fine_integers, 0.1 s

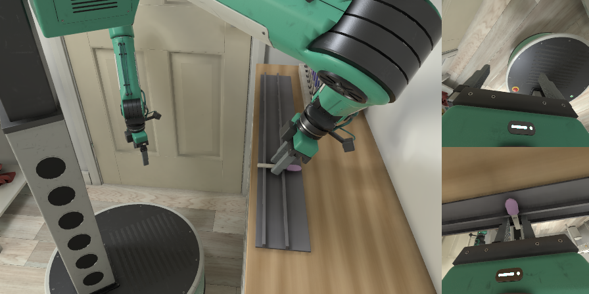R 351 -353 861, -38 28 -88, -57 -82 -1, 27. L 175 252 526, 0 0 -100, -2 -100 0, 110. Camera -77 -839 1412, 39 68 -62, 88 -48 1
35141,-35281,86065,-27753,8630,6825,2691,17497,25220,52622,-31412,240,-25,11000

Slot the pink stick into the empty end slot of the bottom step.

35135,-35326,86068,-27755,8636,6819,791,17484,25224,52620,-31410,238,-24,11000
